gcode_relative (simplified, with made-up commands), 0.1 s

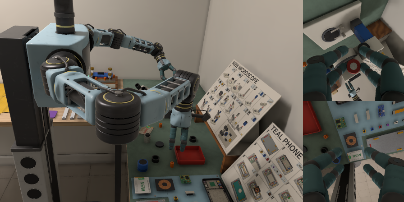R 433 -237 1023, -1 0 -100, -25 -97 0, 38, tips 19 -27 131, 19 27 131, -19 27 131, -19 -27 131. L 557 448 969, 38 -70 -61, 84 -2 54, 18, tips 19 17 131, 19 -17 131, -19 -19 132, -19 19 132. Base. Camera 222 -912 1530, 14 88 -46, 99 -13 7

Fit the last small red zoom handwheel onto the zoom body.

T1 G91 G1 X0.0 Y0.0 Z0.0 A0.0 B0.0 C0.0 S37.6
T2 G91 G1 X0.0 Y-1.3 Z-0.1 A-0.2 B0.1 C0.0 S17.8
